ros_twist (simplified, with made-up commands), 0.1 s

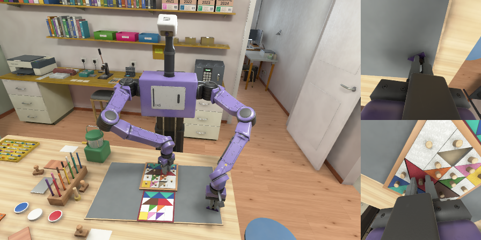R 307 5 36, 0 0 -100, 72 -69 0, 23. L 534 263 32, 0 0 -100, 10 99 0, 10. Base. Camera 1161 67 907, -86 1 -51, -1 100 4

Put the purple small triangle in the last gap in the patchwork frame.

right_twist: {linear: {x: -0.004, y: -0.003, z: 0.009}, angular: {x: 0.00, y: 0.00, z: 0.00}}
right_gripper: {position: 0.023}
left_twist: {linear: {x: 0.001, y: 0.000, z: 0.009}, angular: {x: 0.00, y: 0.00, z: 0.00}}
left_gripper: {position: 0.008}
cmd_vel: {linear: {x: 0.000, y: 0.000}, angular: {z: 0.00}}
